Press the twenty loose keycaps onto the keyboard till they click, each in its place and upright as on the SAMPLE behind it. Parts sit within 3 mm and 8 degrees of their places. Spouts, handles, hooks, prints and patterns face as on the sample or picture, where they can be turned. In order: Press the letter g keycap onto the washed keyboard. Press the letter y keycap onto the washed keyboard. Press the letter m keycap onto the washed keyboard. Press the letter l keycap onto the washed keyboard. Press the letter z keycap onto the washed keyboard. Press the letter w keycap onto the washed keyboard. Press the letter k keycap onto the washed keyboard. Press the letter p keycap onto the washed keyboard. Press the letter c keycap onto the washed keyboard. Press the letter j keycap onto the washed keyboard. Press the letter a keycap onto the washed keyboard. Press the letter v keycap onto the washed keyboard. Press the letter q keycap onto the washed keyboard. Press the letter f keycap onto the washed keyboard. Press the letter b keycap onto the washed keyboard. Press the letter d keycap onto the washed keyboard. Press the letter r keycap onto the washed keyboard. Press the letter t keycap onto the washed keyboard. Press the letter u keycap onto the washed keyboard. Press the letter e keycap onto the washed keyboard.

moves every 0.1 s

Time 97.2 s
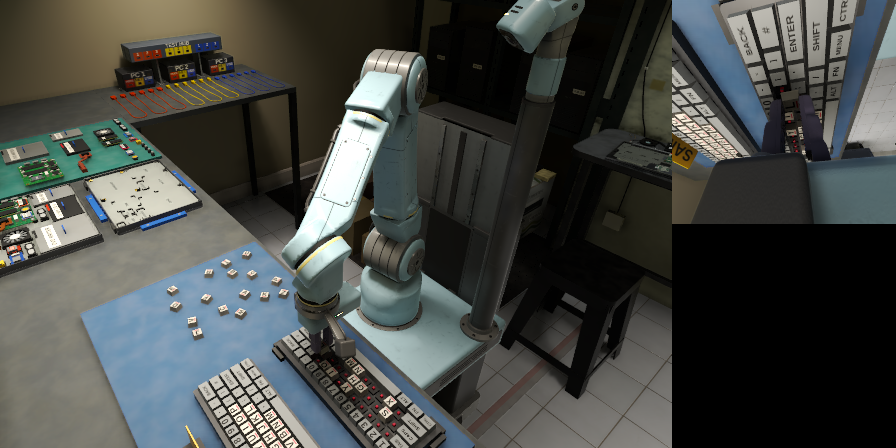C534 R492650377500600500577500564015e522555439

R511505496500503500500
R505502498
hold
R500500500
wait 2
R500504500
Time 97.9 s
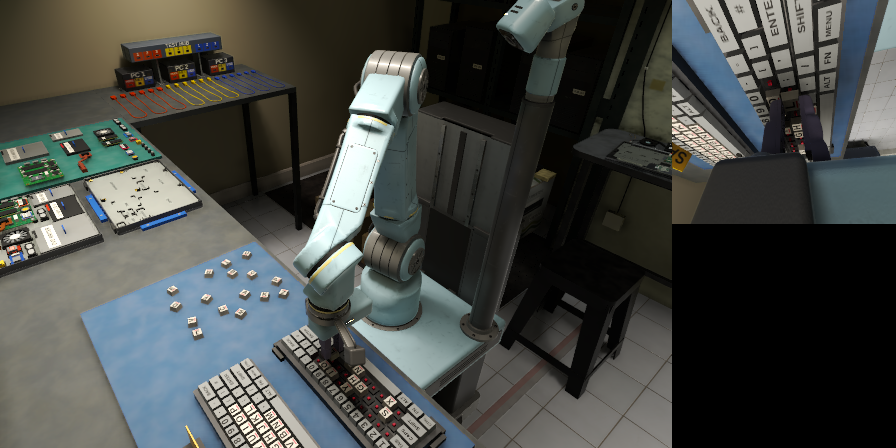C534 R495651376500600500579500562015e523555439

R499507500
R499507500
R500505500
R500504500
R500502500500500500505
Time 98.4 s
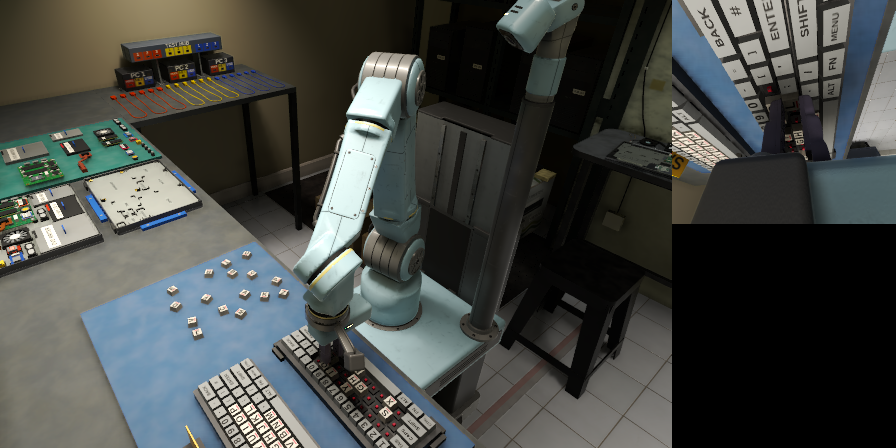C534 R495654376500600500579500562015e521556437

hold
hold
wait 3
R499499499
R499497500
R501496501500500500480
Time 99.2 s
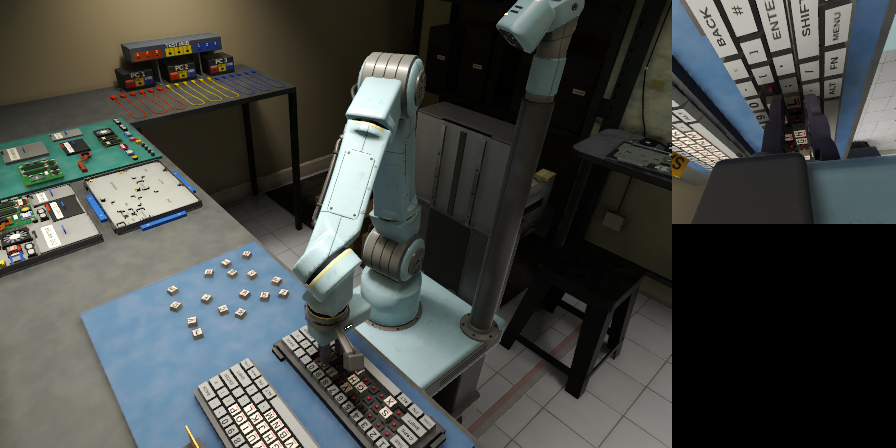C534 R495654376500600500579500562020e521556437

R504498503
R506500504
R504502503
R501505501
R500509500
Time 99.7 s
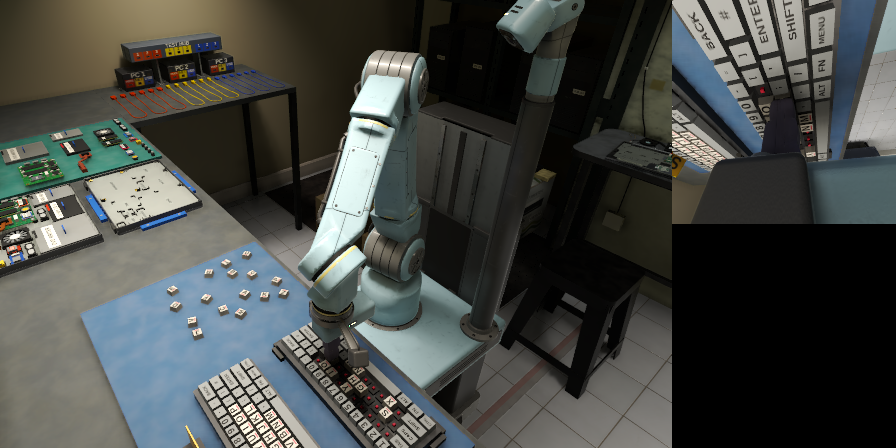C534 R497654377500600500579500562000e523555438

R500511500
R500512500
hold
hold
R500500500
R500489501501500499518
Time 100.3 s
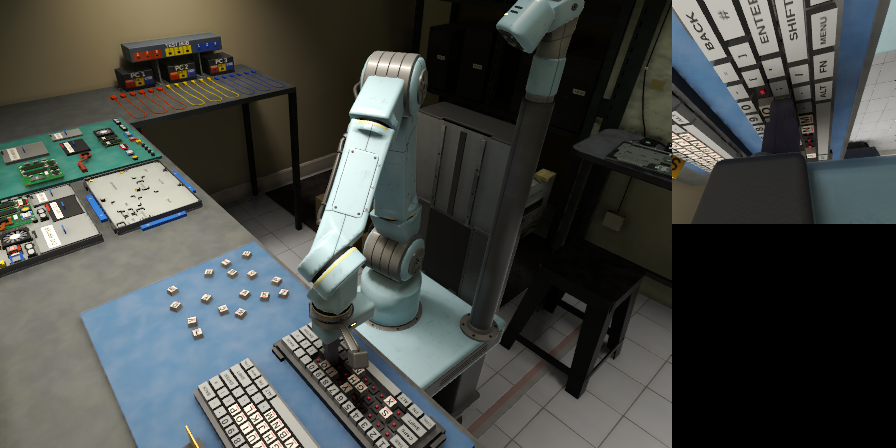C534 R497654377500600500579500562000e522555438

R498487504500498500500
R494492509500496500500
R489497518500493500500
R484497527500490500500
R479498536500487500500
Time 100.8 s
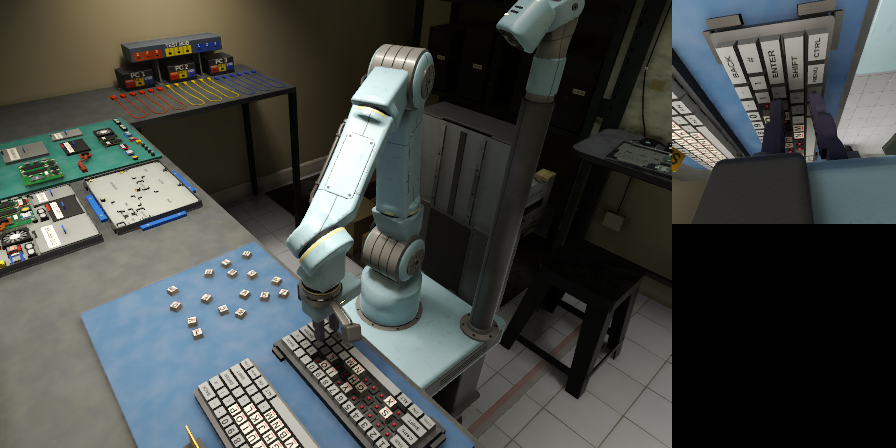C534 R491650387500600500570500571024e526554444

R475500540500485500500
R474502544500484500500
R474504543500484500500
R474506543500484500500
R475509541501484500500
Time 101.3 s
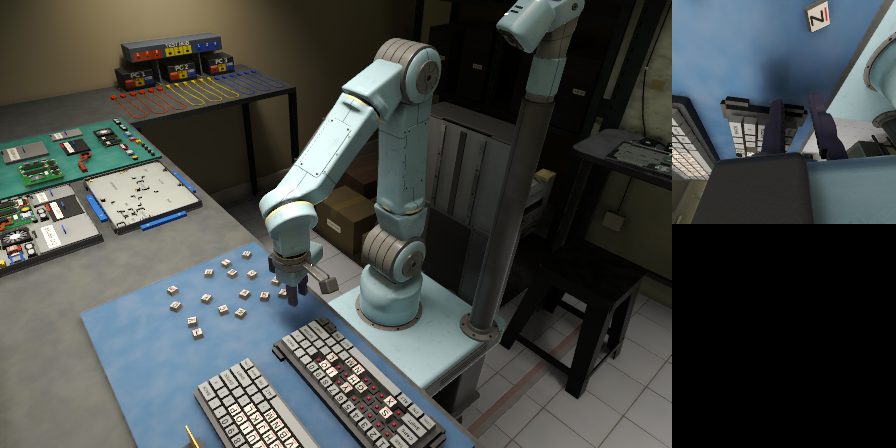C534 R477652410500600499546501589024e529554451

R478511535501487500500
R483510527500490500500
R489507518500493500500
R494505511501496500500
R497503505
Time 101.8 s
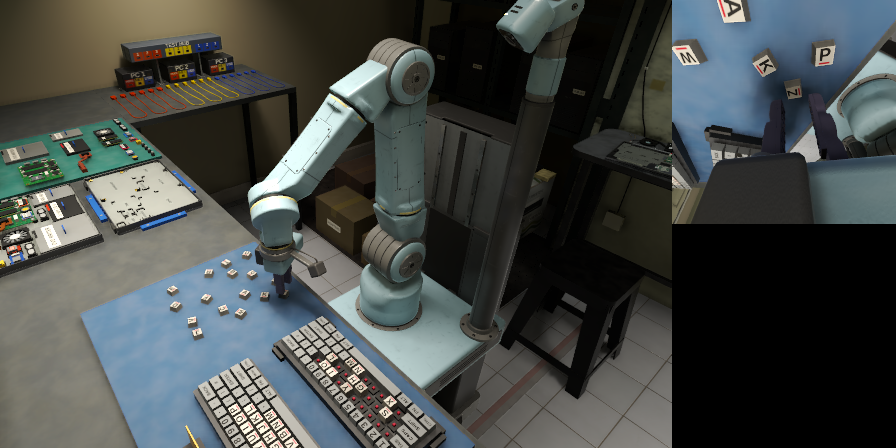C534 R470656421500600500532500595024e526554451

hold
R500500500500500500500
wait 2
R500505500
R500509500
R499509500
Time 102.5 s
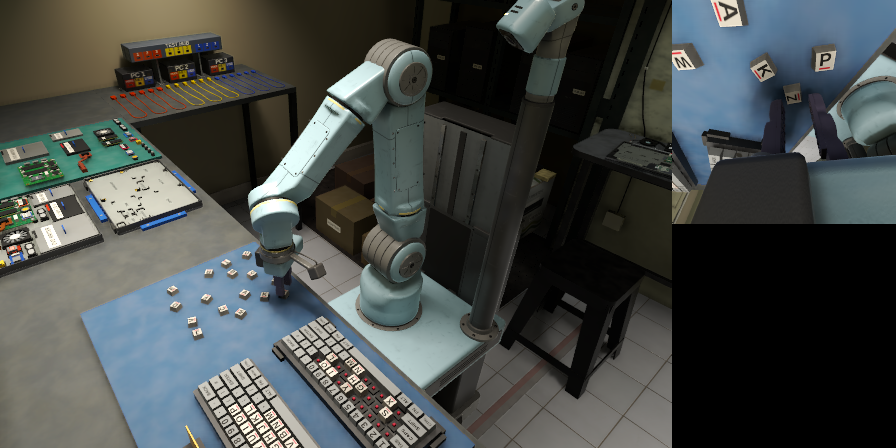C534 R470658422500600500532500595024e525554450

R500507500
R500504500
hold
hold
R500500500500500500488
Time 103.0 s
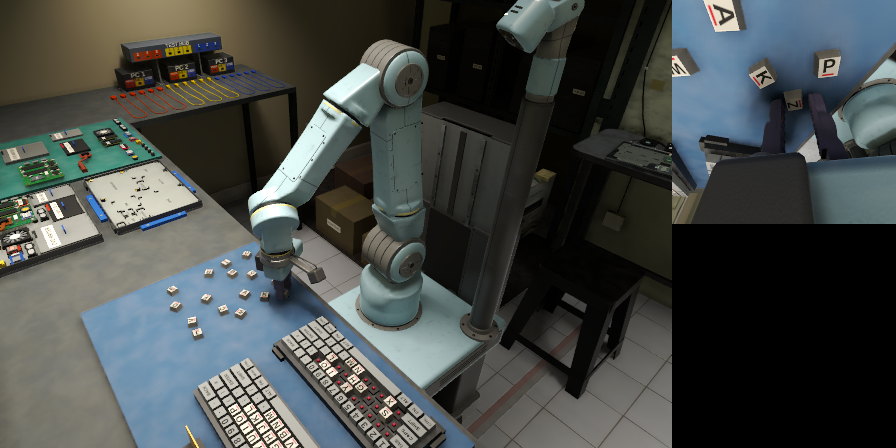C534 R470660422500600500532500595024e523554449

hold
hold
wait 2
R500500500500500500497
R500498500
R500495500
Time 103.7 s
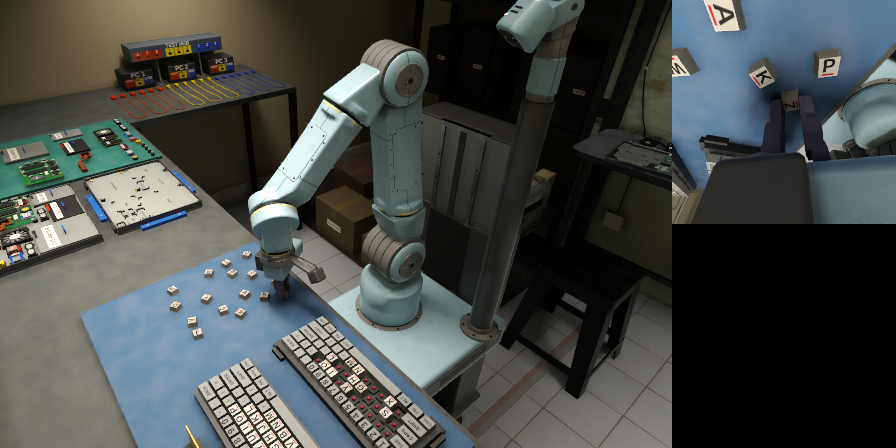C534 R470660422500600500532500595015e523554450

R502488498
R504481494500501500500
R509478487500503500500
R516479478500505500500
R522483470500507500500
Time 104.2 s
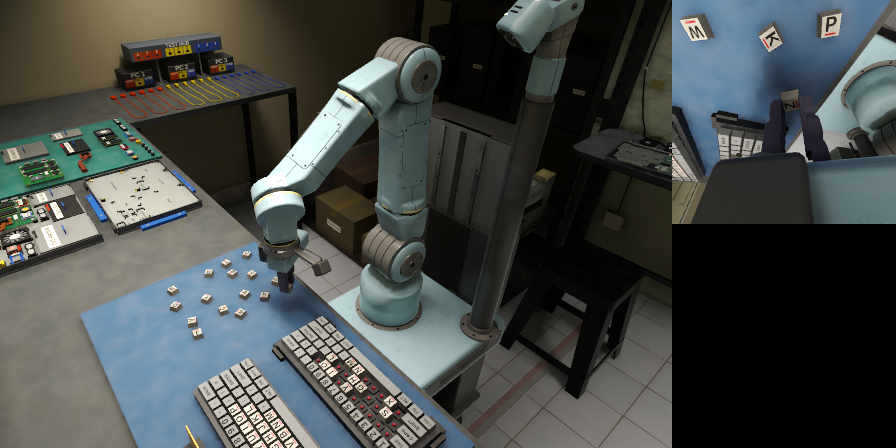C534 R474650416500600500536500593015e530554453

R527489463500509500500
R530494458500510500500
R531498457500510500500
R531500457500510500500
R531501458499510500500
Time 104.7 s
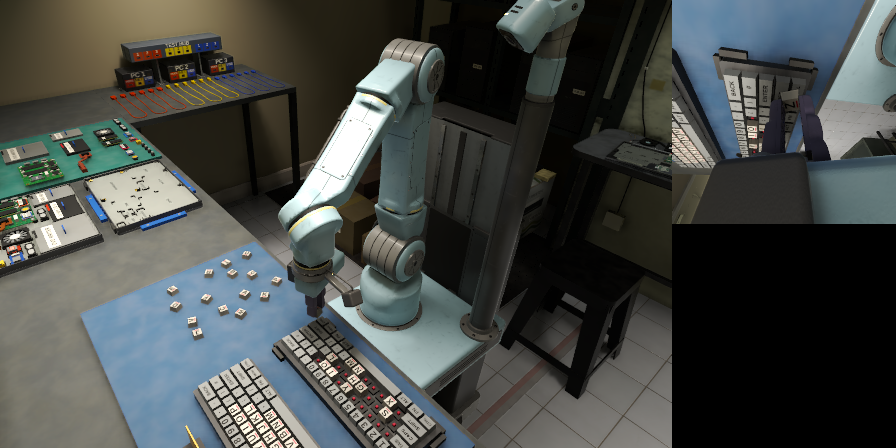C534 R488647397500600501551500586015e531554450

R531501457499510500500
R531501457500510500500
R530501458500510500500
R530500458499510500500
R531501457499510499500
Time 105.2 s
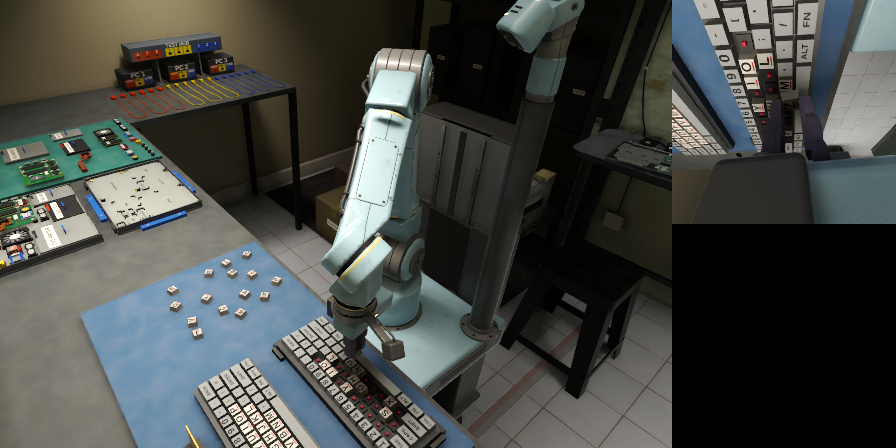C534 R507647371499600500568500574015e525555439

R530502458500509499500
R526505463500508500500
R521508470499507500500
R516509478499505500500
R510507486500503500500
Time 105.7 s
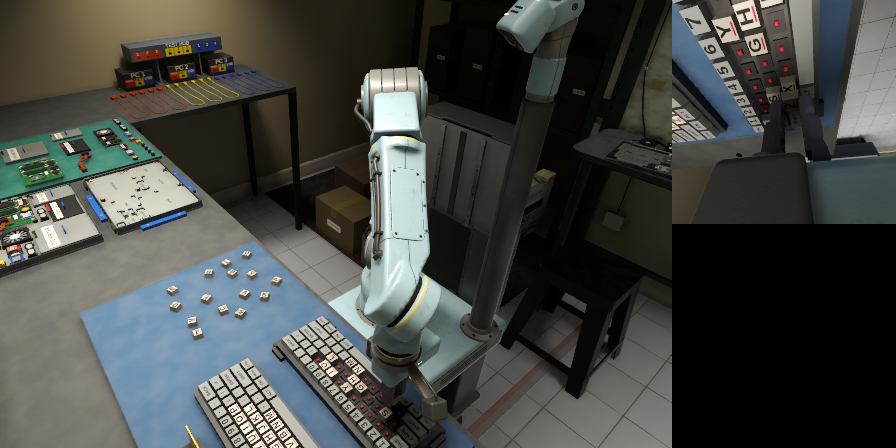C534 R520650353500600500577500563015e521559424

R505503492500502500500
R502501497
R500500500
hold
hold
hold
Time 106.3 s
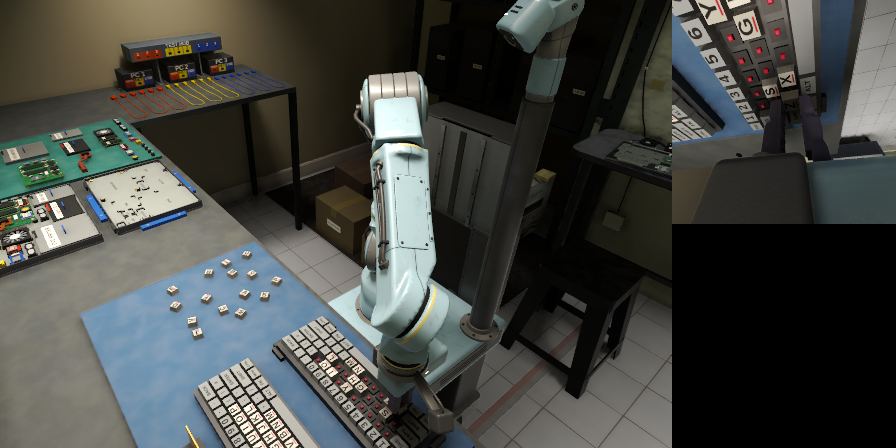C534 R521651351500600500579500562015e521559422

R500504500
R500508500
R500508500
R500505500
R500503499
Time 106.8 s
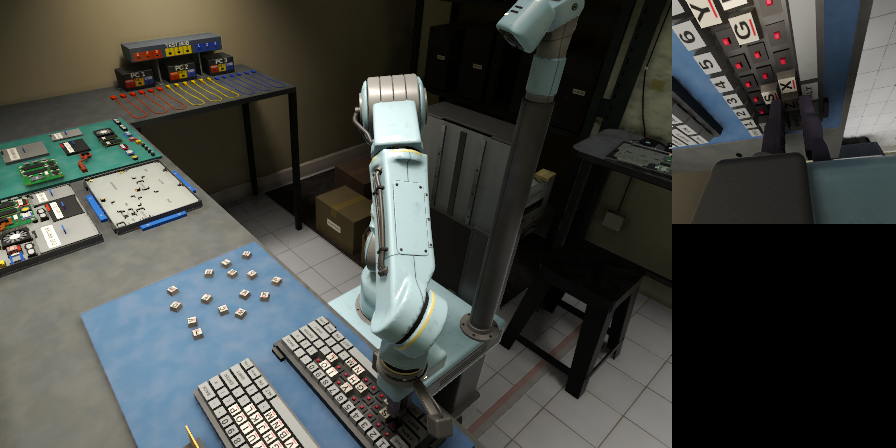C534 R521654351500600500579500562015e520560420

R500502499500500500505
R500501500
hold
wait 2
R500499499
R499498499
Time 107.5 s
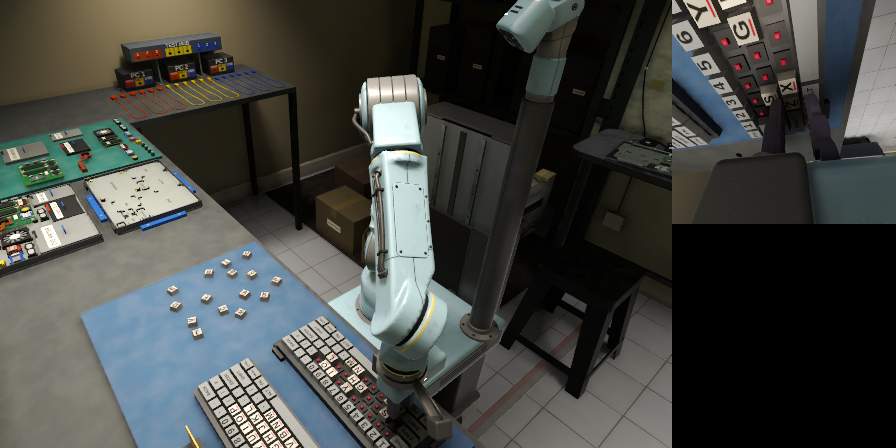C534 R521654351500600500579500562020e520560420

R500497500
R501497501500500500480
R504498503
R505500505
R504502504
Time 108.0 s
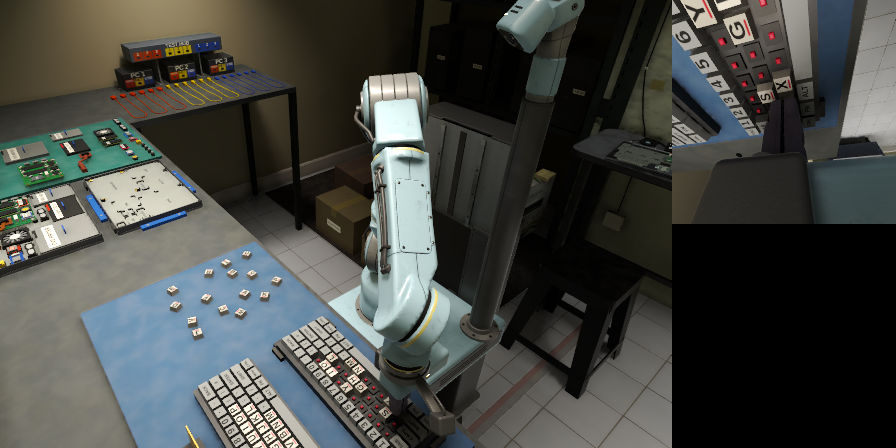C534 R522653352500600500579500562001e521560421

R501505501
R500510500
R500512500
R500513500
hold
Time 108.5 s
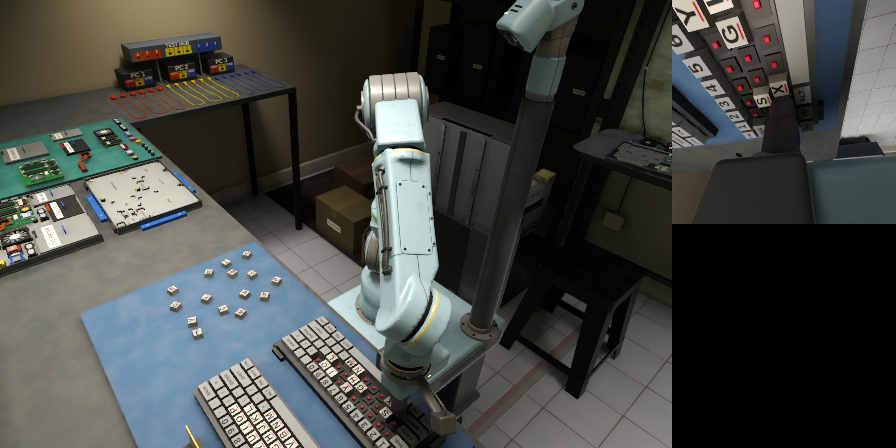C534 R523655352500600499579501562000e521560421

hold
R500500500
R500489500501499500518
R498487502500497500500
R495491505500493500500
R490497508500486500500
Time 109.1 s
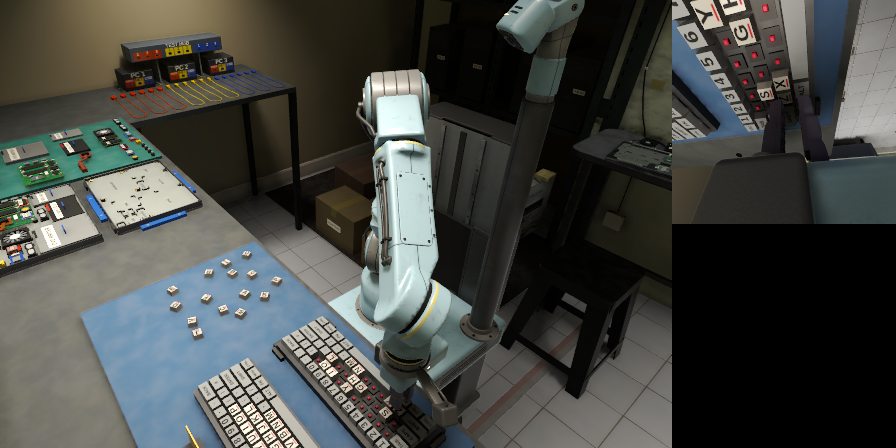C534 R522651353500600500575500566021e522559424

R485498512500479500500
R480498516500472499500
R478499519500467499500
R477500520500465500500
R476500520500465500500
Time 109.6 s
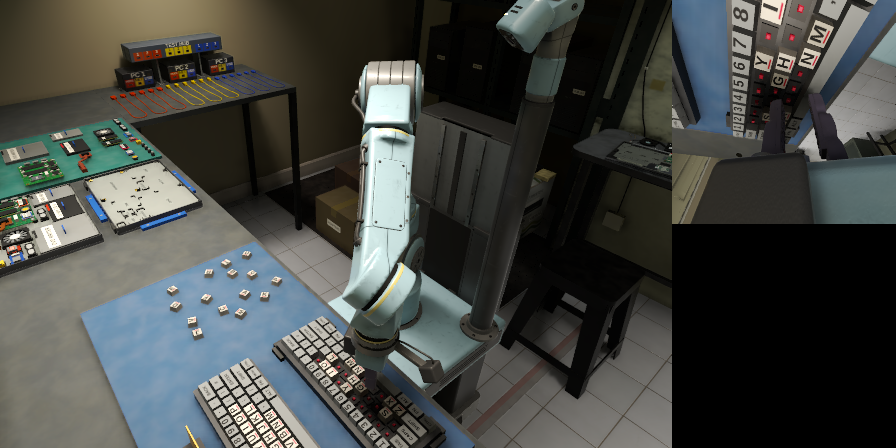C534 R511650362500600500532500595024e521557431

R476500520500465500500
R476500519500466500500
R477501519500466500500
R476500520500465500500
R476500521500464500500
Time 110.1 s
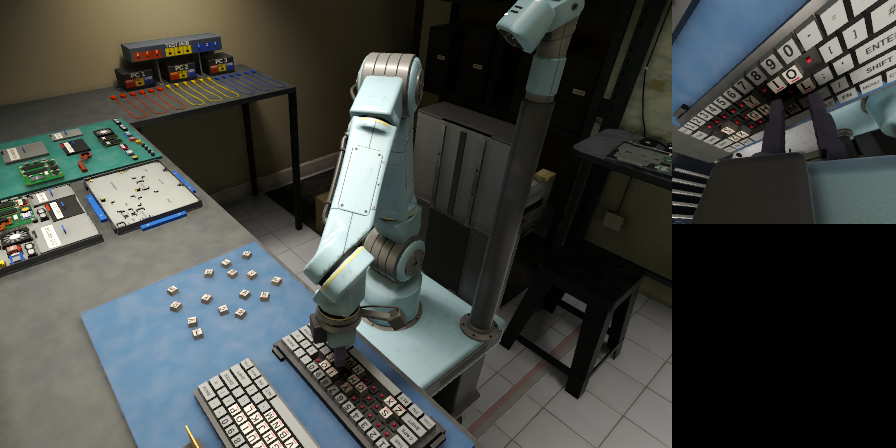C534 R498650373500600500468501595024e521555438

R476500520500465500500
R476500520500465500500
R477500520500465500500
R477500519500465500500
R476500519500465501500
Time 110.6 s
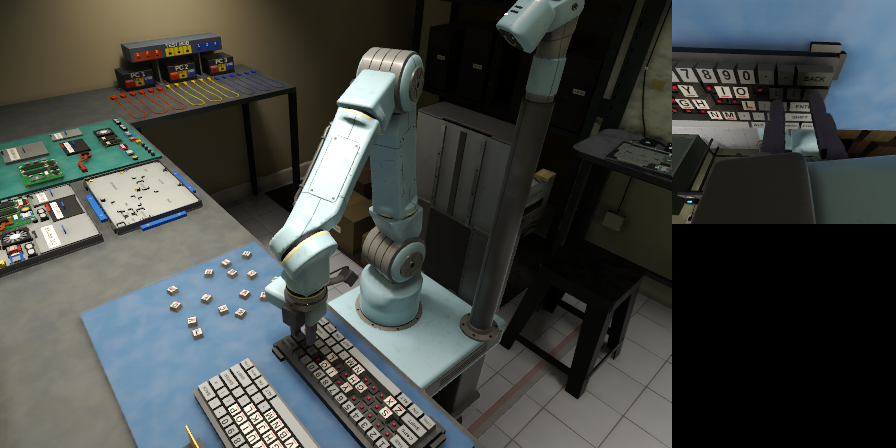C534 R486650383501600500420501560024e521555442

R476500520500466501500
R476500520500465500500
R477500520500465500500
R476500520500465500500
R476500520500465500500
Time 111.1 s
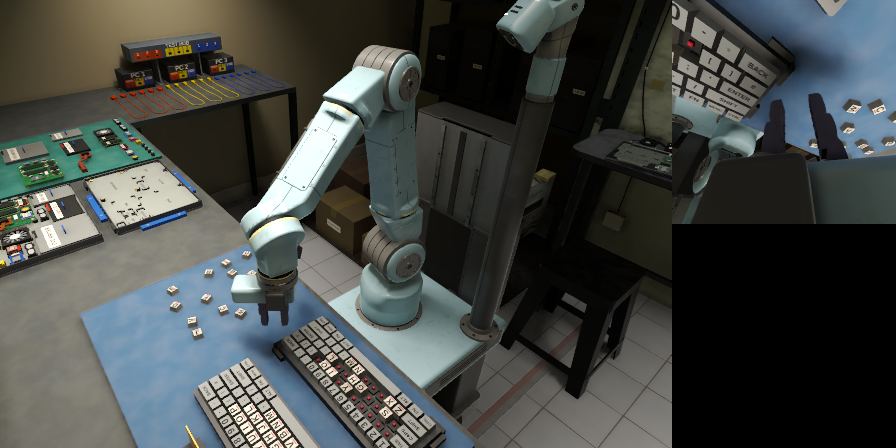C534 R474650393500600500400500500024e519555444

R476501520500465500500
R477502520500465500500
R476503520500465500500
R476506519500466500500
R478509518499467500500e483503505
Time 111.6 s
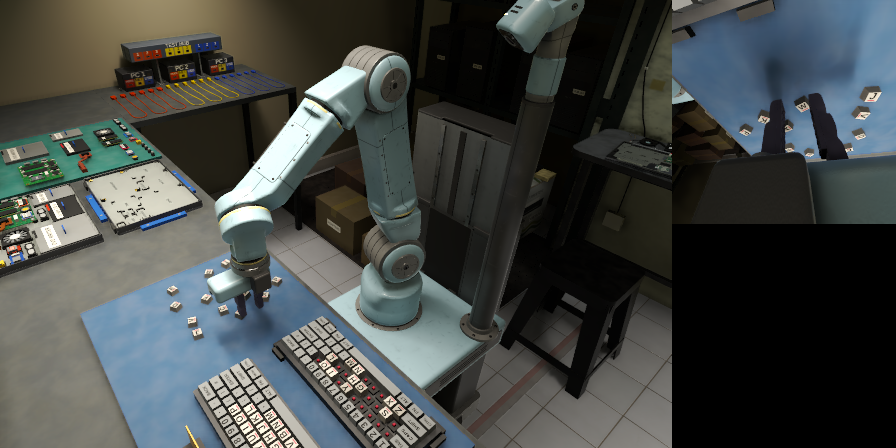C534 R460651404500600500421500439024e514556445

R481510516499472500500
R485509513500478500500
R490507508500485500500
R494505505500491500500
R497502503500496500500
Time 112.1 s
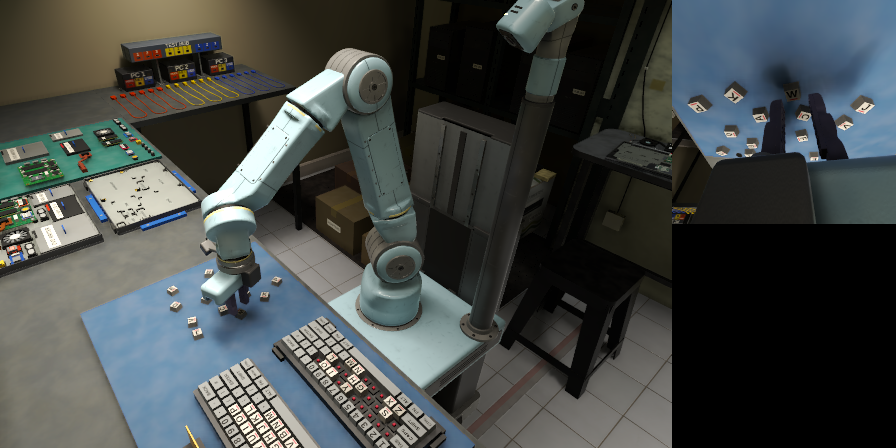C534 R452656411500600500452500412024e508557447

hold
hold
hold
R501505500
R501510500500501500500
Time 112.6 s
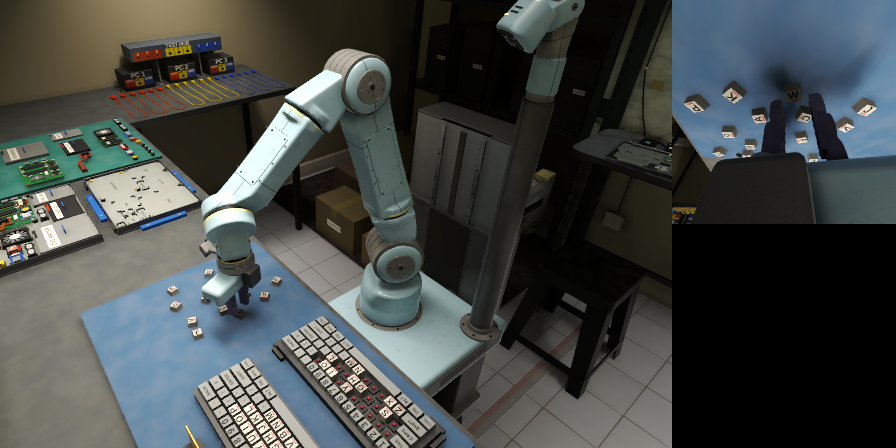C534 R452658412500600500454500411024e507557447

R500510500
R500507500
hold
R500501500500501501488
hold
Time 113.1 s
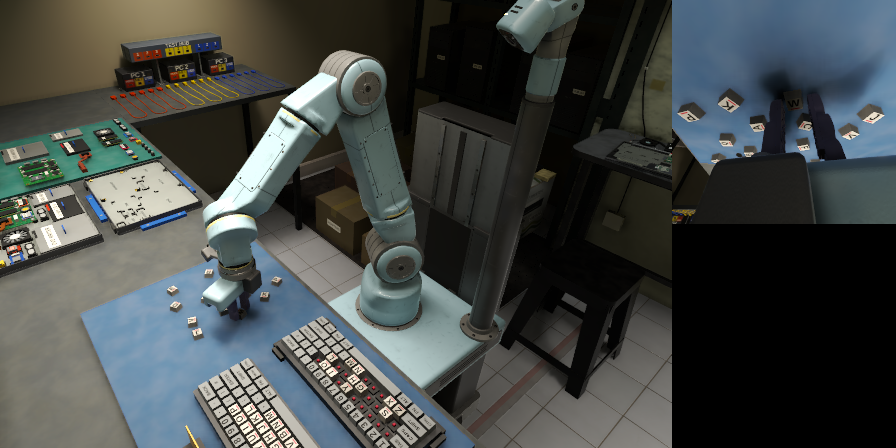C534 R452660412500600500452500412019e505558446

R500500500500500500500
hold
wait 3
R500497500
R500492499
R504484496500503500500
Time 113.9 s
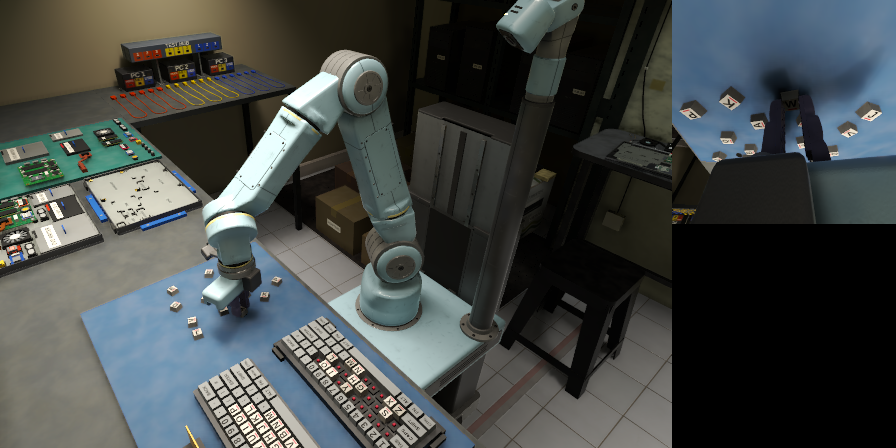C534 R452659412500600500453500412015e506557447

R508479491500508500500
R516478483500514500500
R523481476500520500500
R530486470501527500500
R535492465501531500500
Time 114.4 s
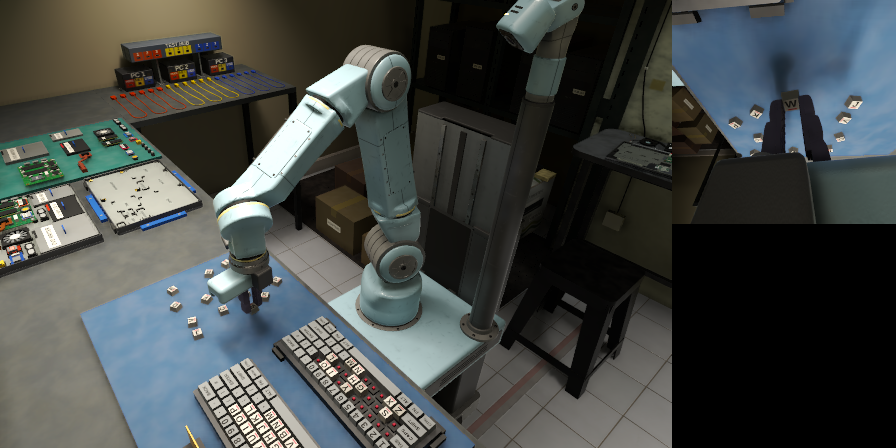C534 R462648401500600500428500431015e516555446

R536497463500532500500
R535499464500532500500
R534500464500532500500
R534500464500531500500
R535500465500531500500
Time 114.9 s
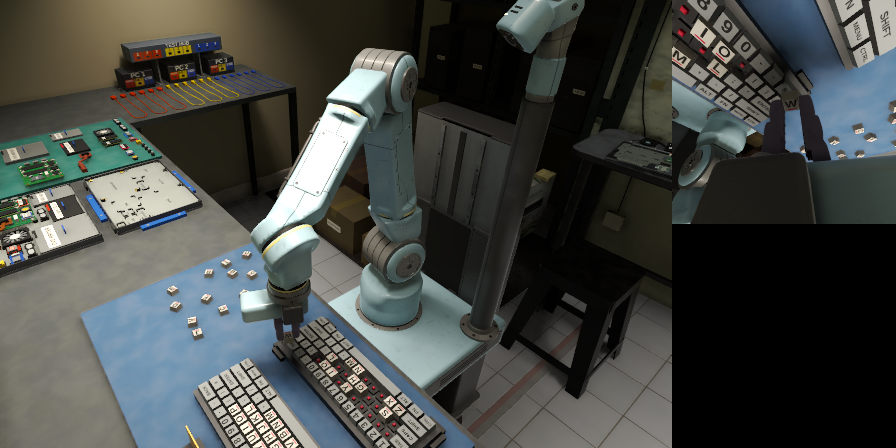C534 R481647381500600500401500483015e518555441

R534500465500531500500
R535500464500532500500
R535501464500532500500
R535501464500532500500
R535501463500533500500
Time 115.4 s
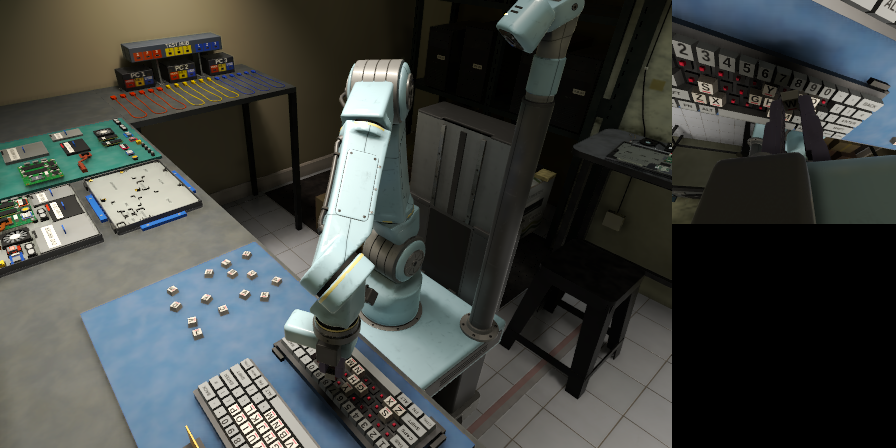C534 R500648362500600500409500541015e516557432

R534503464500532500500
R529507469499527500500
R523509476499521500500
R516507484500514500500
R509504491500508500500
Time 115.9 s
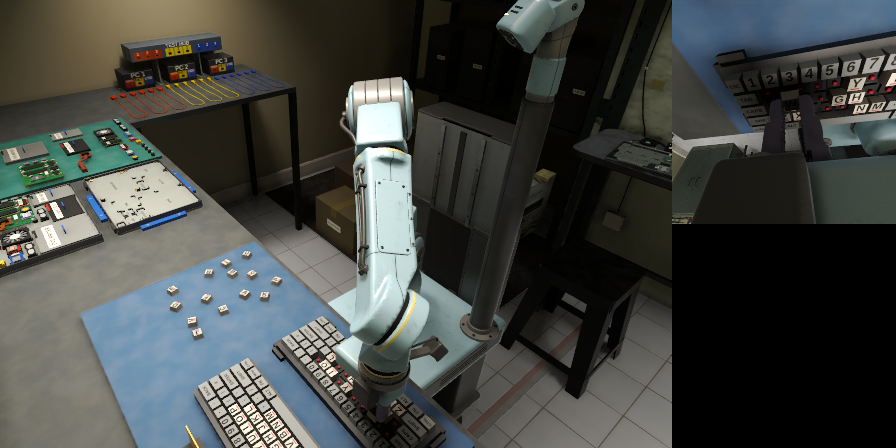C534 R515651347500600500435500576015e516561419

R503502496500504500500
hold
R500500500
hold
R500501500
R500504500
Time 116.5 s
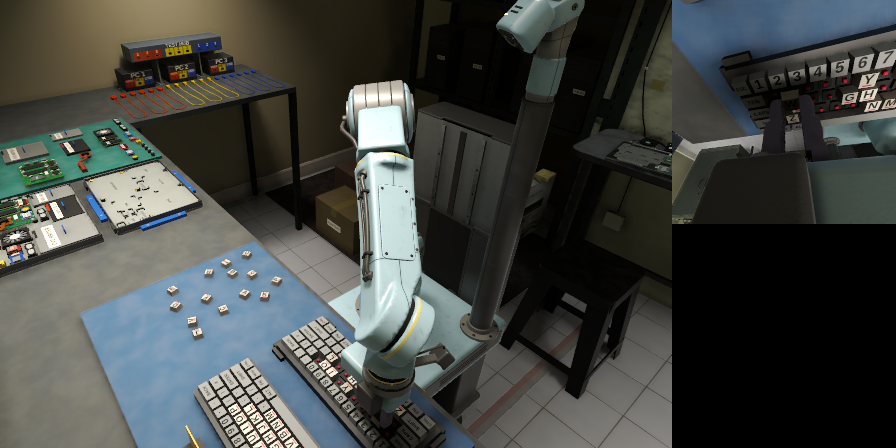C534 R516652346500600500438500579015e516562418

R500507500
R500507500
R500506500
hold
R500502500500500500505
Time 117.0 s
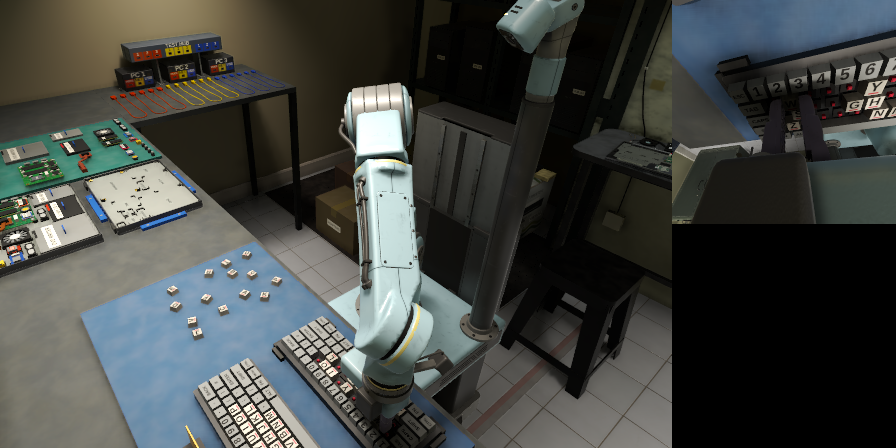C534 R516654346500600500438500579015e515562416

hold
hold
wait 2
R500499499
R500498499
R500497500
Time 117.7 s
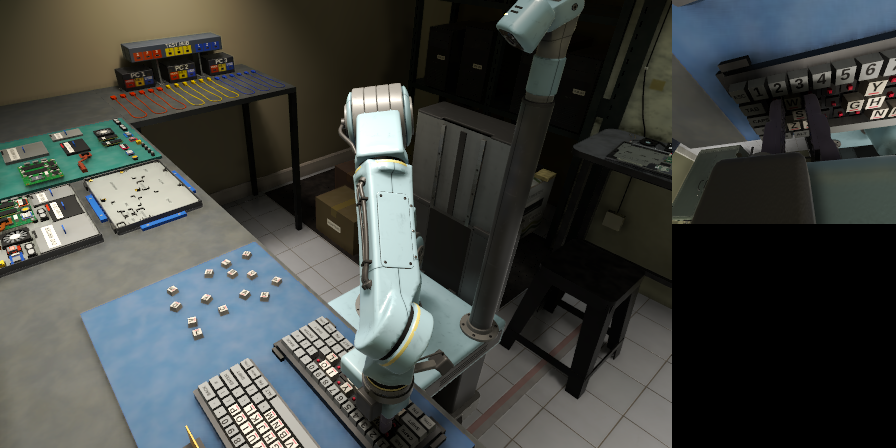C534 R516654345500600500438500579020e515562416

R499496502500500500480
R497498504
R496501505
R498503504
R499505501
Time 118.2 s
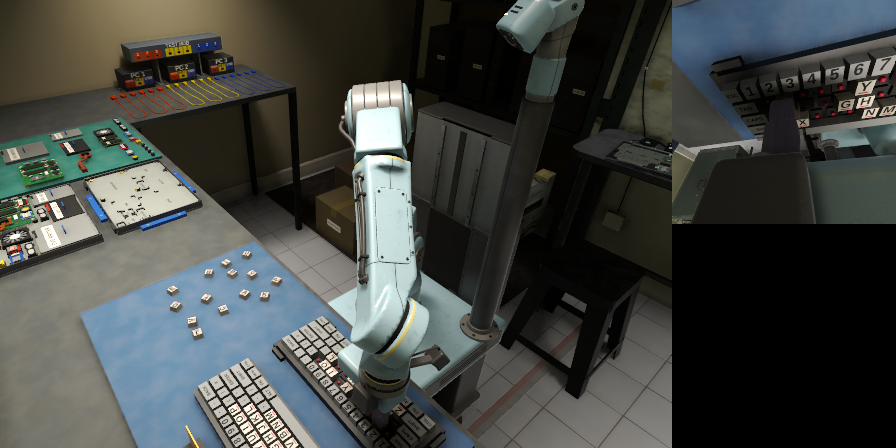C534 R515654347500600500438500578000e515562418

R500510500
R500513500
R500513500
hold
hold
R499500500
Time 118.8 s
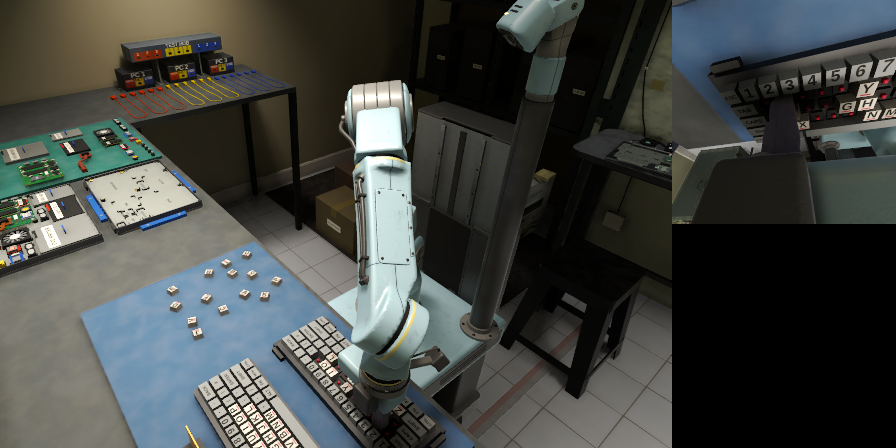C534 R515655347499600499438500579000e515562417

R499489501501500499518
R497487504500501500500
R494491509499503500500
R486497518500505500500
R480498527500507500500
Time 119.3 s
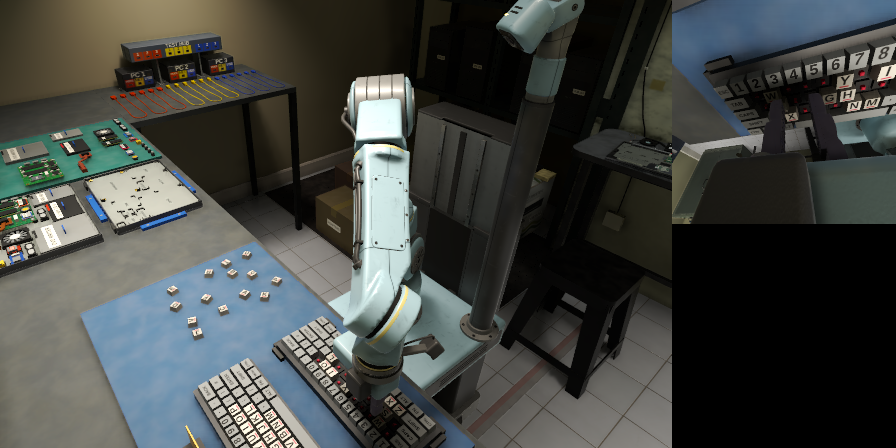C534 R511651352500600500441500581024e516560423

R474499535500510500500
R470499540500512500500
R468500543500513500500
R467500544501513500500
R468500542501512500500
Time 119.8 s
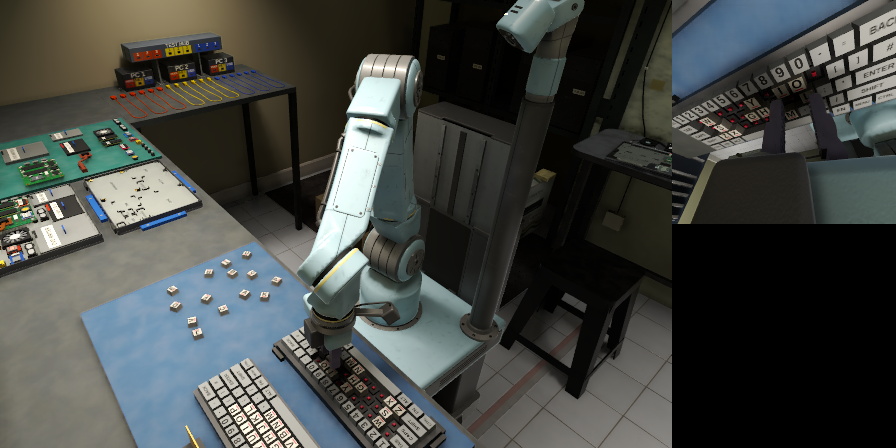C534 R496650373500600500460500592024e521556437

R468500543500512500500
R468500544500513500500
R468500543501513500500
R467502543501513500500
R467504543500512501500
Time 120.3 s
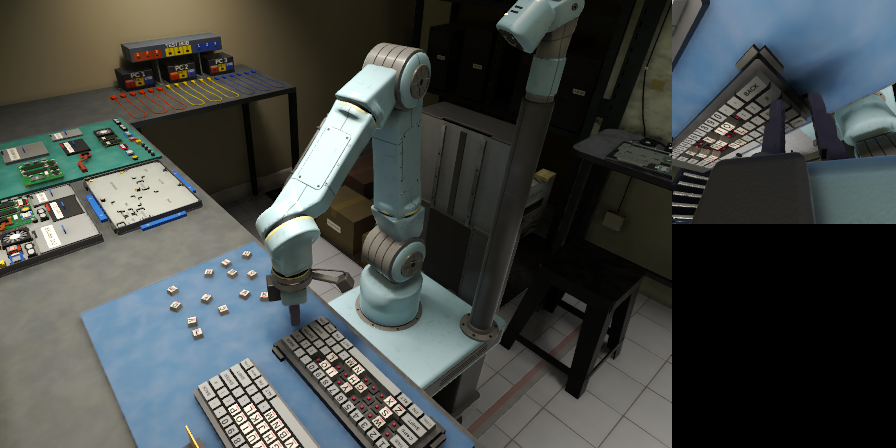C534 R478651397501600500483500599024e524554446

R468506542500512501500
R471509540501512500500
R474511534501510500500
R479510527500508500500
R487507518500505500500
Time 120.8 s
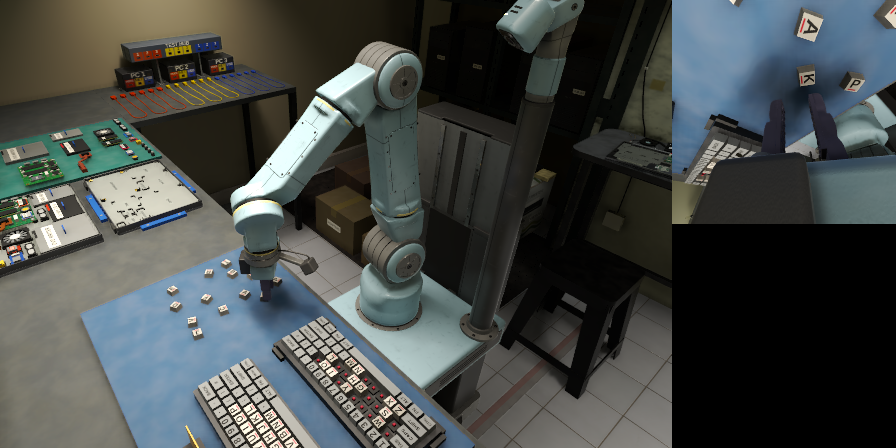C534 R463655416500600500503500600024e520555448

R492505511500503500500
hold
R499500501
hold
R500500500
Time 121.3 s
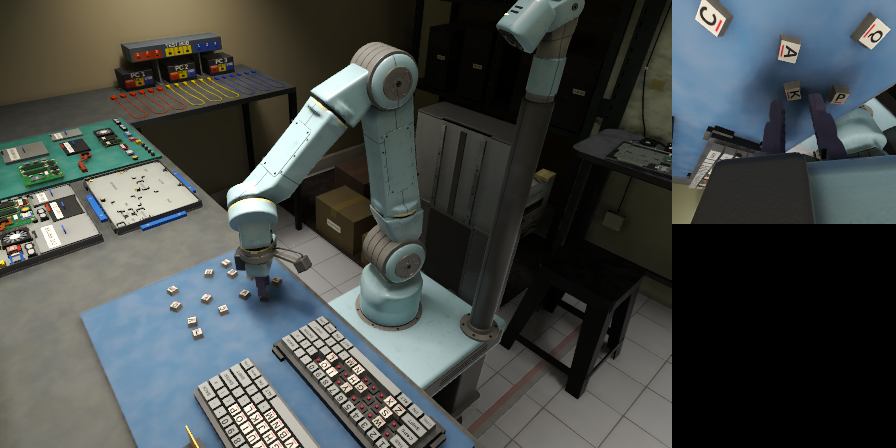C534 R461656419500600500505500600024e519555448

R500501500
R500505500
R500509500
R500509500
R500507500
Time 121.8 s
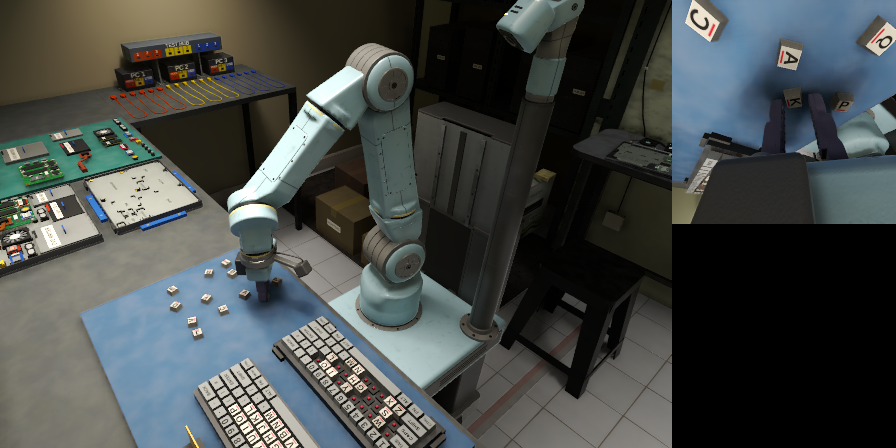C534 R461659419500600500505500600024e517555447

hold
R500502499500500500488
hold
R500500500
hold
hold
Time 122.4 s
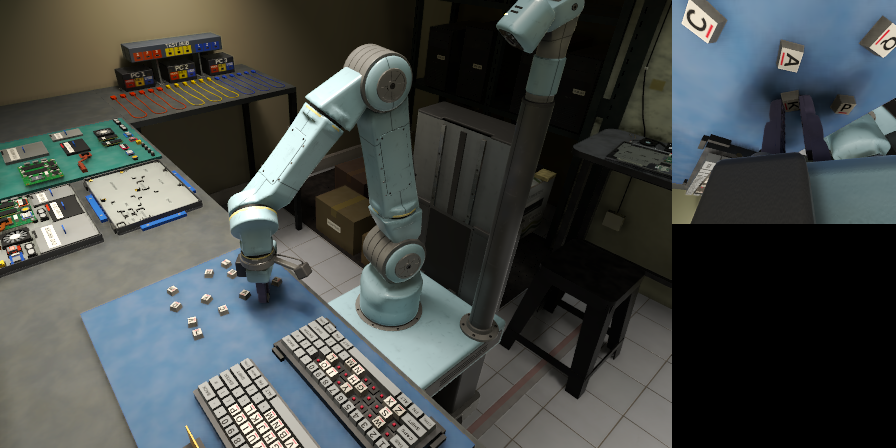C534 R461660419500600500505500600015e516555446

R500500500500500500496
hold
R500497500
R500492500500499500500
R502484498500497500500
R504478495500493500500
R508477491500487500500
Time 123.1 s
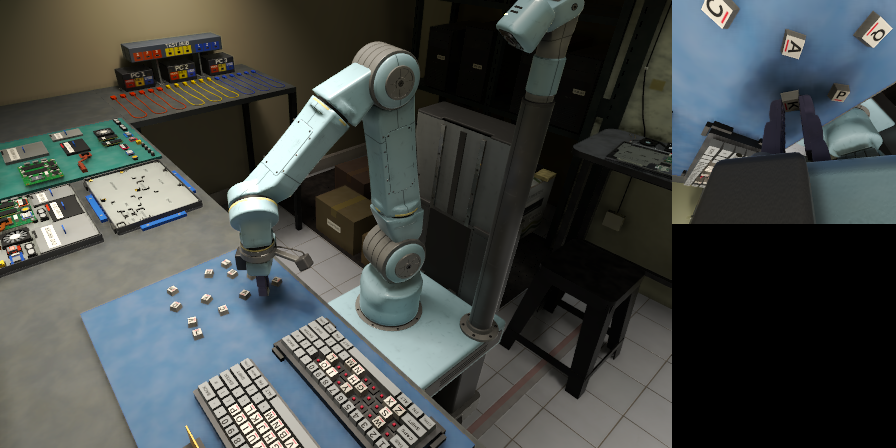C534 R462654418500600500500500600015e520554448

R512481487500481500500
R515487483500475500500
R518492480500471500500
R519496479500469500500
R520499479500468500500
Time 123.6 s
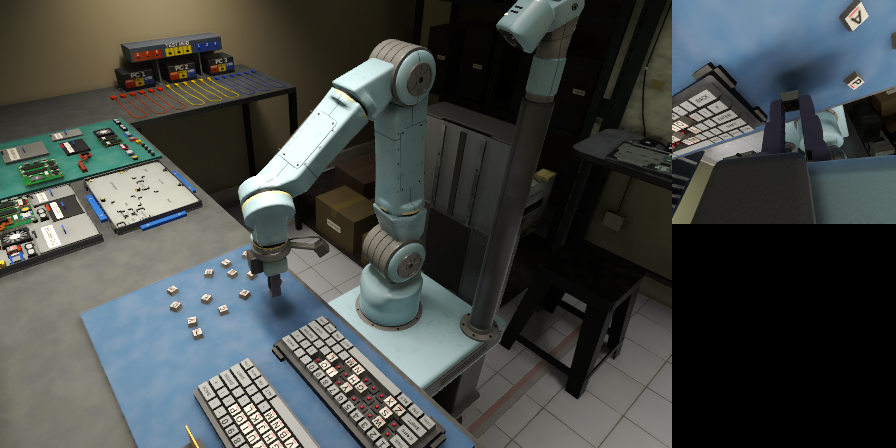C534 R470647409500600500454500589015e527554450

R519501479500468500500
R519500479500469500500
R519500479500469499500
R519500479499469499500
R519500479499469500500
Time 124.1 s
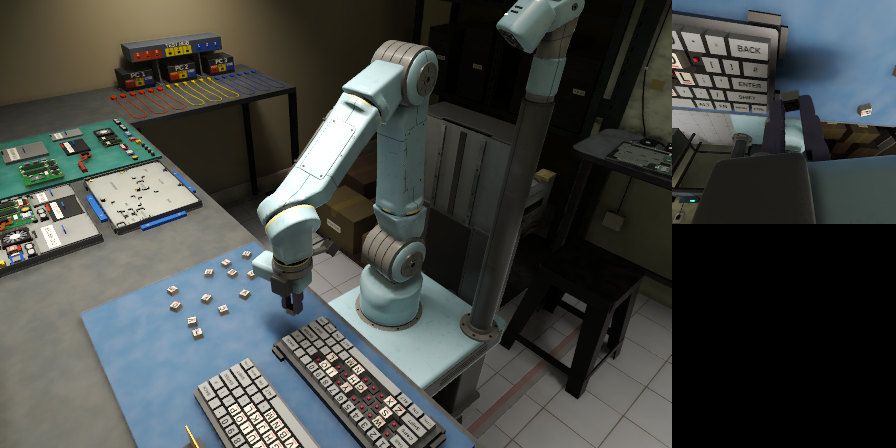C534 R481647397500600500412500548015e528554449

R519500479500469500500
R519500479500469500500
R519500479500469500500
R519500479500470500500
R518501479500469499500
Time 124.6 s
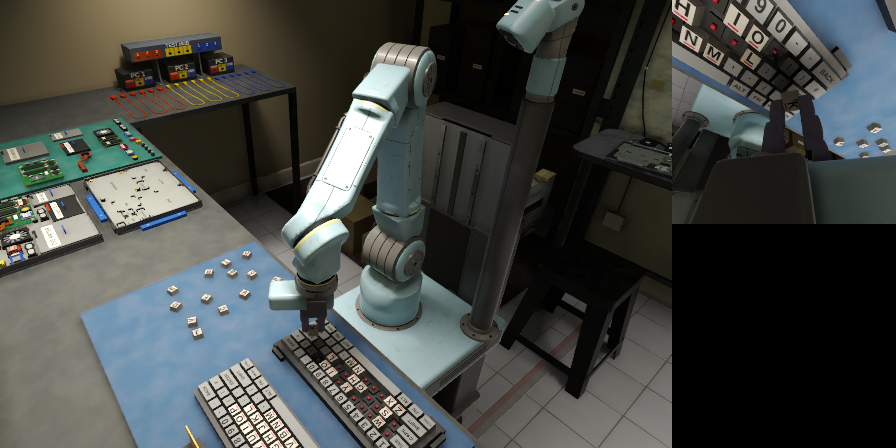C534 R491647386500600500400500491015e527554446

R518501480499469499500
R518503480499471500500
R516506483500475500500
R512509487500481500500
R508507491499487500500
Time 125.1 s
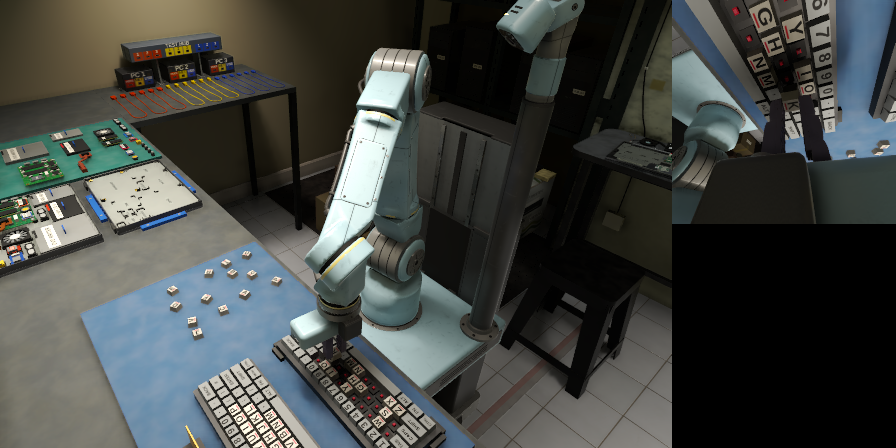C534 R499649377500600500416500446015e524555440

R504504495500492500500
R502502498
R501501499500499500500
R500500500
hold
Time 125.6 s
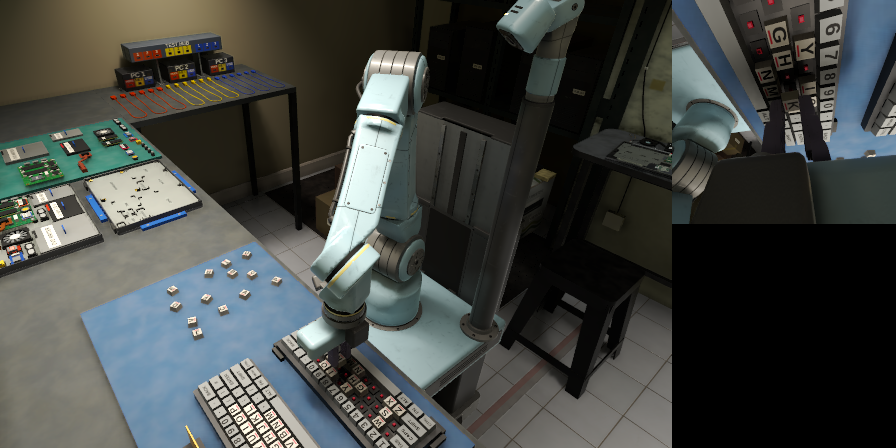C534 R501651375500600500422500438015e523555439

hold
hold
R500504500
R500508501
R500508501
R500505500
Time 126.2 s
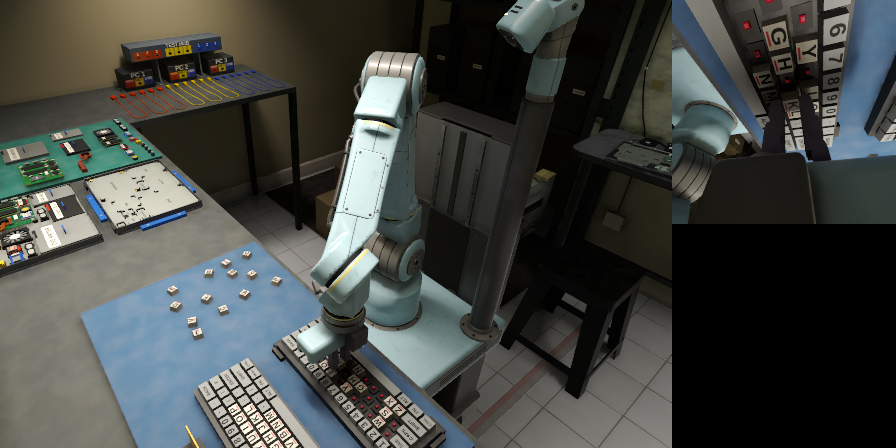C534 R501654375500600500422500438015e522555438

hold
R500502500500500500510
R500501500500500500505
hold
hold
